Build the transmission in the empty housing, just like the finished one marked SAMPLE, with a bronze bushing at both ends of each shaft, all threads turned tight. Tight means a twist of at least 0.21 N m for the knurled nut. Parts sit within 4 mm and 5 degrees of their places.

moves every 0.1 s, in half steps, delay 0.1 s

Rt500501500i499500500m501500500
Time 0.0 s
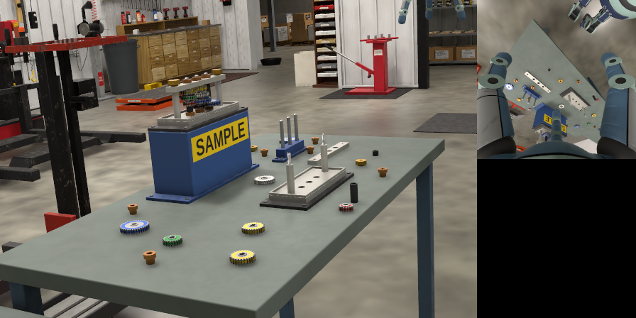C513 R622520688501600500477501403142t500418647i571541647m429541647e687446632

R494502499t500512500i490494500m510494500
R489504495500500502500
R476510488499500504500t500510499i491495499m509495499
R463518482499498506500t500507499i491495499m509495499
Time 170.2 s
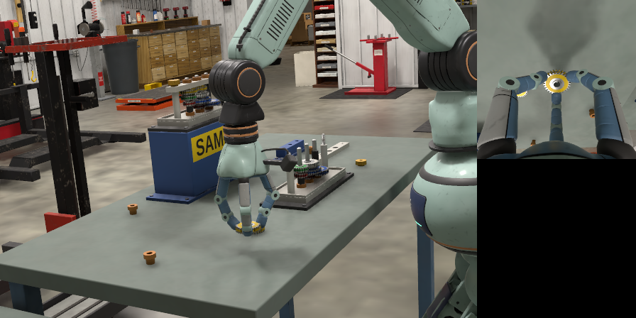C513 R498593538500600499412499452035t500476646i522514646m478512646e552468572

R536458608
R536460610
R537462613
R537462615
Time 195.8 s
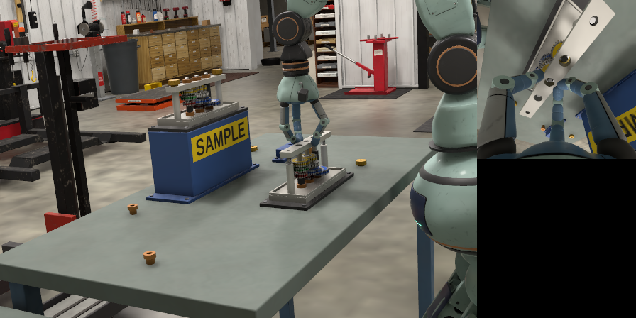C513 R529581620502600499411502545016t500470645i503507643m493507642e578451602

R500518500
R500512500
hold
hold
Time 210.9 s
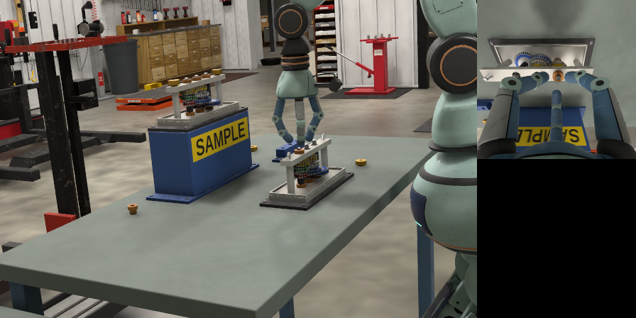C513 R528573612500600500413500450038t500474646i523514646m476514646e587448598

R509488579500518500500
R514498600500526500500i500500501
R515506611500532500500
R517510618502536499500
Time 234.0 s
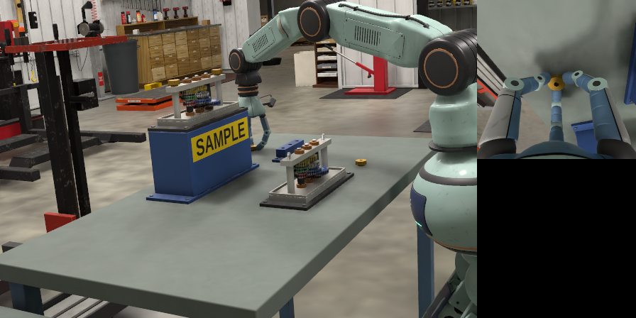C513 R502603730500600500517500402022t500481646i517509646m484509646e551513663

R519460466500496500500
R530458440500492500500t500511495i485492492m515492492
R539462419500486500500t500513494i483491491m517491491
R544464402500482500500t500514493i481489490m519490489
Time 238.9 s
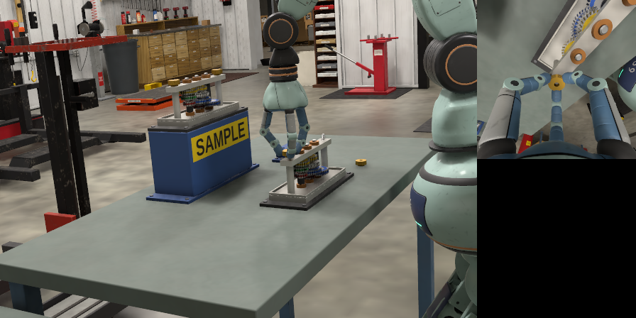C513 R520579599500600500592500461021t500481646i517509646m484509646e576451596

R500500500500542502500t500512494i483490490m517490490
R500500502500574500500i483491491m516490491
R500500502500600498500t500511495
R500500500500610500500i484491491m515491492
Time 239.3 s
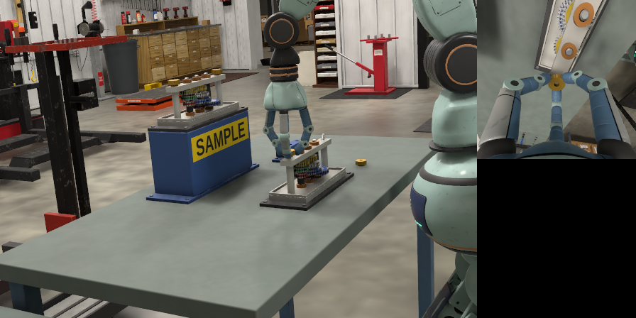C513 R520579599500600500561500421022t500481645i517510646m484509646e577451596

R500500500500612500500
R500500502498614500500
R500500502498614500500
R500500500500612500500
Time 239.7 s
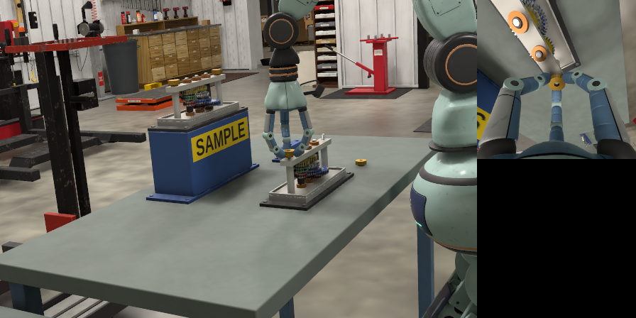C513 R520579599500600500481500402022t500481646i517509646m484510646e577451597

R502500500500612498500
R502500500500614498500
R500500500500612500500
R500500500500612500500
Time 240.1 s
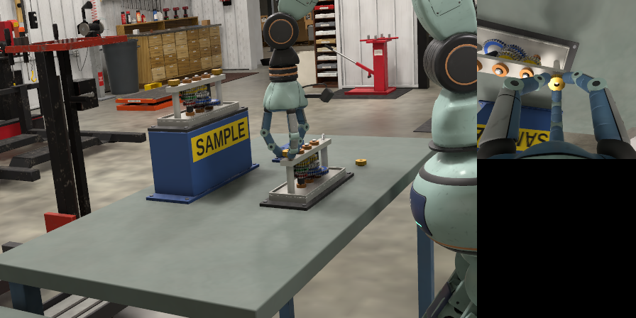C513 R520580599500600500414500449022t500481646i517509646m484509646e577451596

R502500500498614500500
R500500500498612500500
R500498500500612500500
R500498498500612500500i484492492
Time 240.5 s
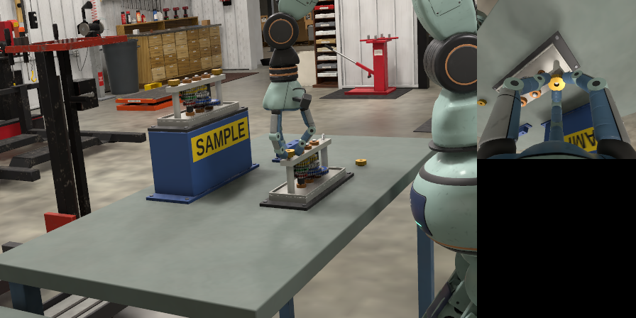C513 R521579599500600500405500532022t500481646i517509646m484509646e577451597

R500500498500612500500
R500500498500614500500
R500498498500612500500
R500498500500612500500
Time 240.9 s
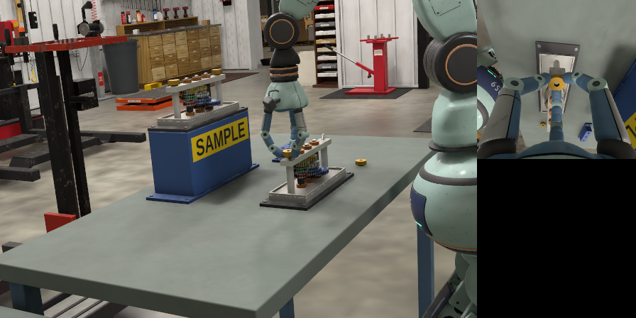C513 R521580599500600500461500592022t500481646i517510646m484509646e577451596

R500500500498614500500
R500498500498614500500
R498498500500612500500
R498500500500612500500
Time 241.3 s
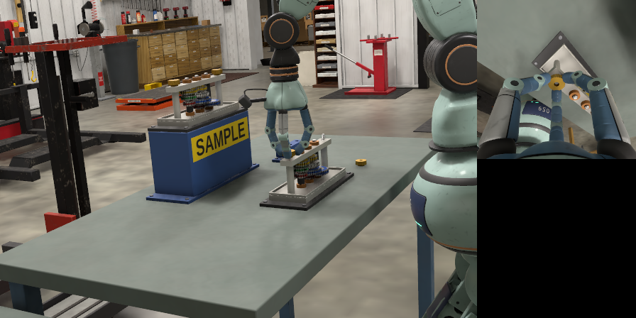C513 R521580599500600500544500590022t500481646i517510646m484509646e577451596

R498498500500612500500
R498498500500614498500
R498498500500604498500
R500498500500566500500
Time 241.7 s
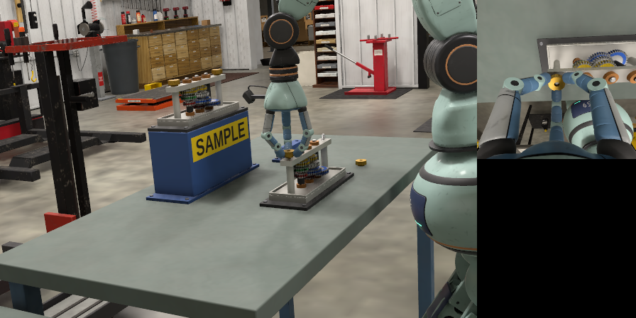C513 R520580599501600500596499529022t500481646i517510646m484510646e576451596

hold
R500498500500504500500
hold
hold
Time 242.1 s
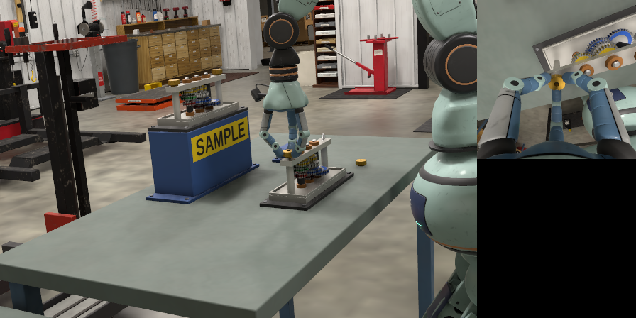C513 R520580599500600500598500519022t500481646i517510646m484509646e576451596

R500500500500498500500t500508496i488493494m511493494
R500500500500488500500t500503499i496498498m504498498
R500500500500448500500t500499500i501501500m499501500
R500500500500404502500t500497500i503501500m498502500
R500500500500386502500
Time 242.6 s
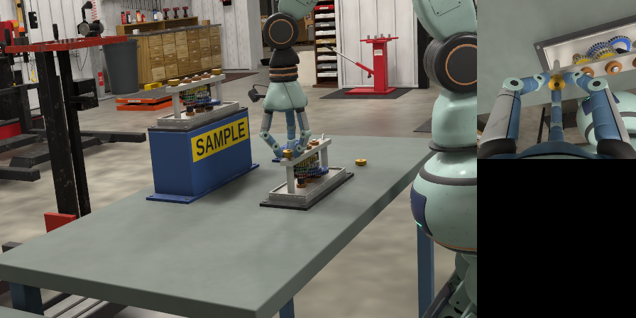C513 R520580599500600500590500544025t500480646i518511646m482510646e577451596

R500500502500382500500
R500500500500382500500
R500500500500382500500
R500500500500382500500
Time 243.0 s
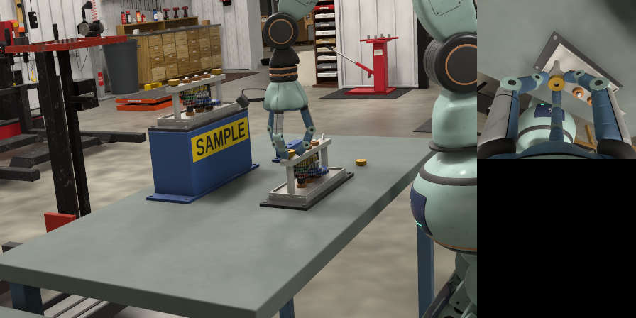C513 R520580599500600500522500598028t500478646i520511646m481511646e576451596

R500500500500382500500m499500500
R500500500500382502500i500501500
R500500500500380502500
R500500500500382500500t500499500i501501500m499501500
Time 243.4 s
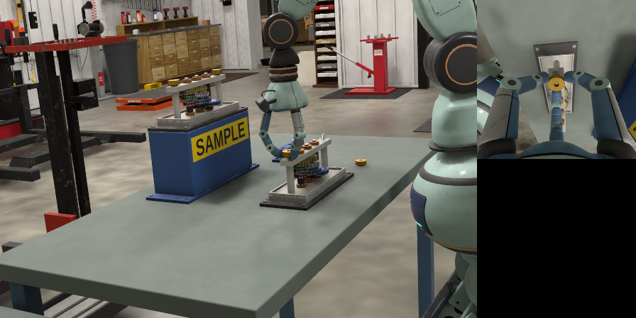C513 R520580599500600500438500578029t500478646i520511646m481511646e577451596

R500500500500382500500
R500500500500382500500
R500500500500382500500t500499500m499500500
R500500500500382500500t500499501
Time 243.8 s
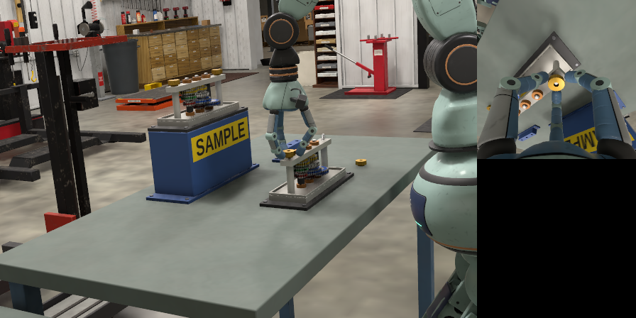C513 R520580599500600500400500501031t500477646i521512646m480512646e577451597

R500500500500382500500
R500500500500380502500
R500500500500382502500
R500500500502382500500
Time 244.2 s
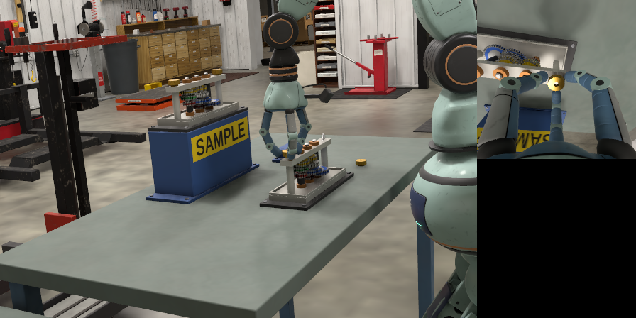C513 R520580599500600499437499423032t500476647i521512646m479512646e577451597

R500500500502380500500
R500500500500382500500
R500500500500382500500
R500500500500380500500
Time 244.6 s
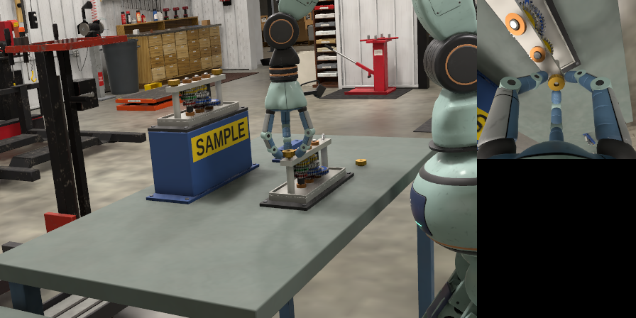C513 R520580599500600500520500402032t500476647i521512646m479512646e576451596

R500500500500382502500
R500500500500382502500
R500500500502390500500
R500500500502432500500
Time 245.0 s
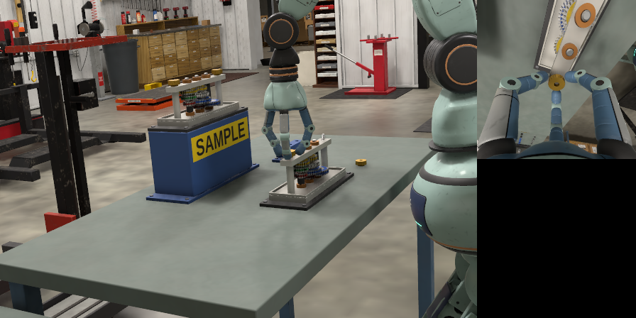C513 R520580599500600500589500454032t500476647i521512646m479512646e577451596

R500500500500476500500
hold
hold
R500500500500502500500t500505500i496498500m504498500
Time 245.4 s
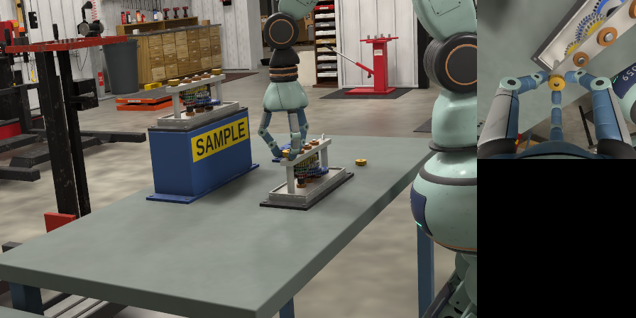C513 R520580599500600500596500473032t500476647i521512646m479512646e577451596

R500500500500506500500
R500500500500512500500t500505500m504498500
R500500500500522500500t500501500i499499500m504498500
R500500500500558500500t500505498i495497498m505497498
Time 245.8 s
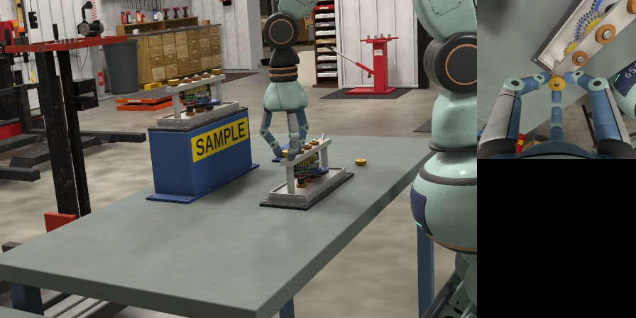C513 R520580599500600500593500464026t500480647i519511647m482511647e577451596

R500500500500596500500t500510495i488494494m511493494
R500500500500614500500t500514493i483491491m515490491
R502500500500616500500
R502500500500618500500
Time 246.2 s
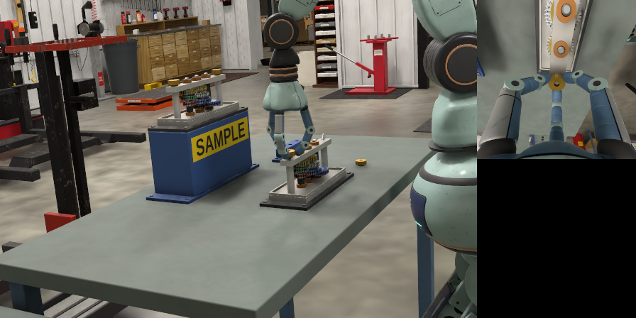C513 R520580599500600500540500408022t500481646i517509646m484510646e577451596

R500500500498618500500i484492492
R500498500498616500500i485492492
R500498500500616498500
R500500500500616498500
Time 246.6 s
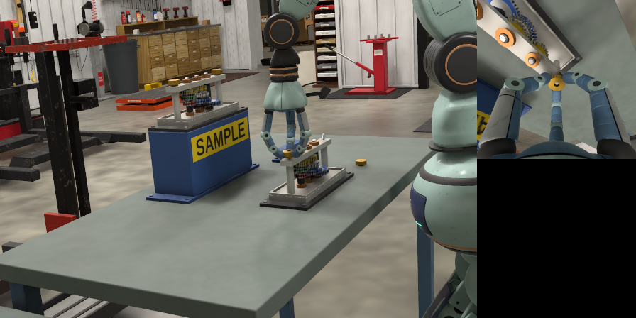C513 R521580599500600500455500411022t500481646i517510646m484510646e576451596

R500498500500618500500
R500498500500618500500
R500498500500618500500
R500498500500618500500
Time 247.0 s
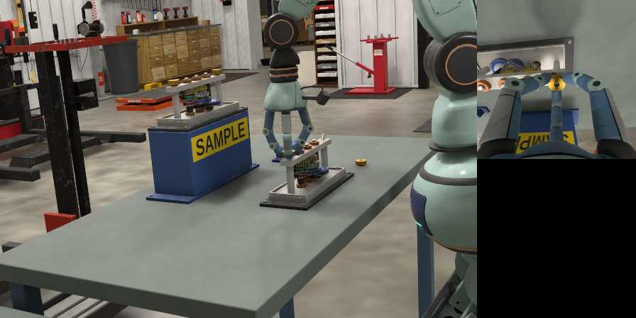C513 R521580599500600500402500479022t500481646i517510646m484510646e576451596

R500498500500616500500
R500498500500616500500
R500498500500618500500
R500498500500616500500
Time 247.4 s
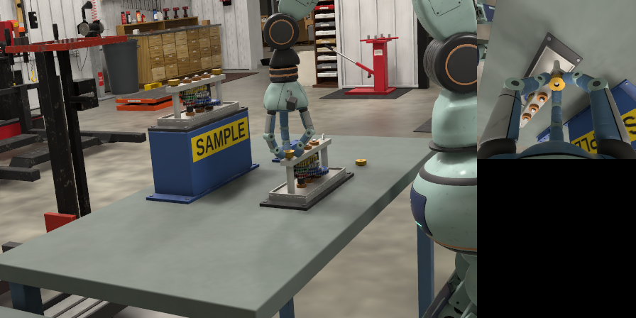C513 R521580599500600500421500561022t500481646i517510646m484510646e576451596

R500498500500618500500
R500498500500616502500
R500498500500618502500
R500498500500616500500
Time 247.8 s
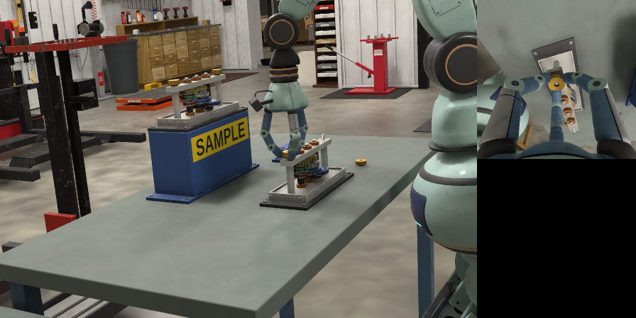C513 R521580599500600500498500600022t500481646i517510646m484510646e577451596

R500498500498616500500
R500498500498618500500
R500498500500616500500
R500498500500616498500
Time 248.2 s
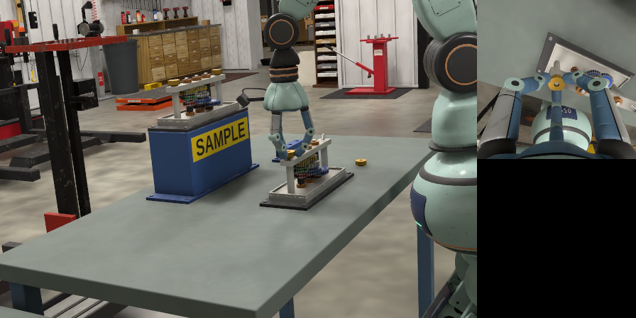C513 R520580599500600500575500566022t500481646i517510646m483510646e576451597

R500498500500610500500
R500498500500568500500
R500498500500526500500
hold
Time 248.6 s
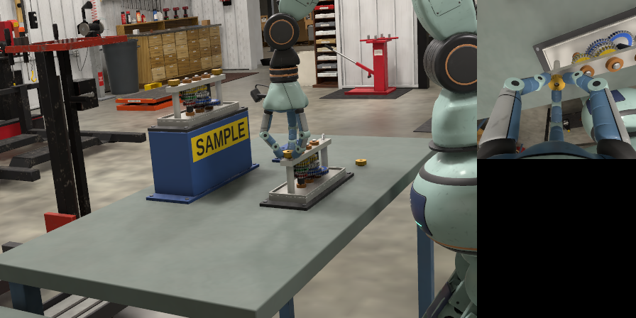C513 R520580599500600500598500518022t500481646i517510646m483510646e576451597

hold
Rt500512495m515490491
hold
R502496500
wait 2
R500496500500498500500t500510496i489494495m511493494
R500498500500488500500t500503498i496498498m504498498
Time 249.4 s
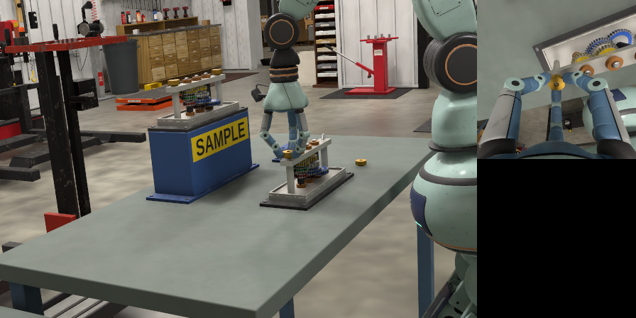C513 R521580599500600500598500519022t500481647i517510646m483509646e577451597

R500498500500448500500t500499500i501500500m499501500
R500498500500406500500t500497500i503501500m498502500
R500500500500386500500t500497500i503501500m498502500
R500500500500380500500
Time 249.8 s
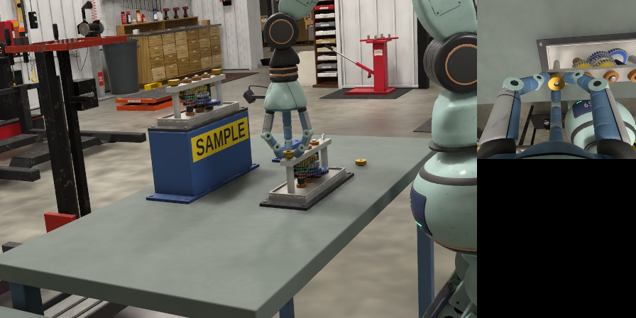C513 R520580599500600500578500563027t500478647i518511646m481510646e576451597

R500500500500382500500t500498500
R500500500500384502500
R500500500500380502500m499501500
R500500500500382500500i501500500
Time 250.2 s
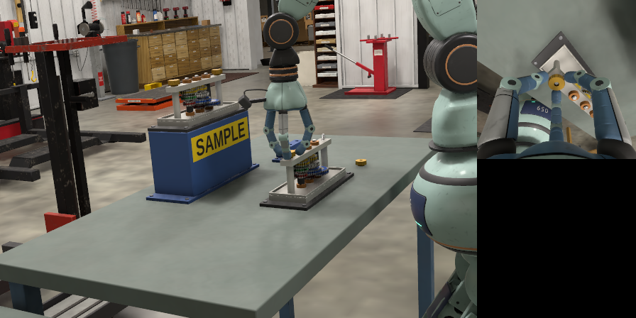C513 R520580599500600500500500600031t500476647i520512646m480511646e577451596

R500500500500382500500
R500500500500382500500
R500500500500382500500
R500500500500382500500
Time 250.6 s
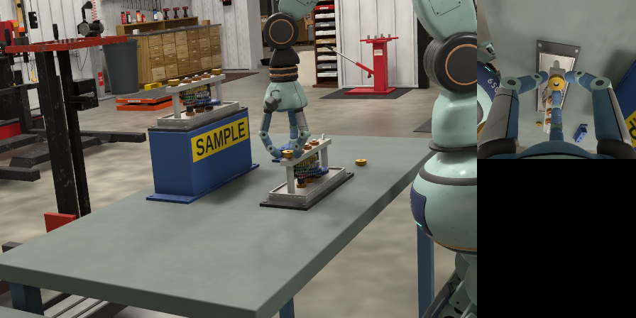C513 R521580599500600500422500562032t500476647i521512646m479512646e576451596

R500500500500382500500
R500500500500384502500
R500500500500382502500
R500500500500380500500
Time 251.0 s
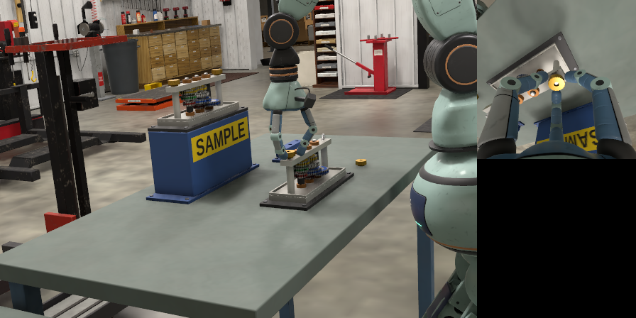C513 R520580599500600500402500478032t500476647i521512646m479512646e577451597

R500500500502382500500
R500500500502384500500
R500500500500382500500
R500500500500382500500
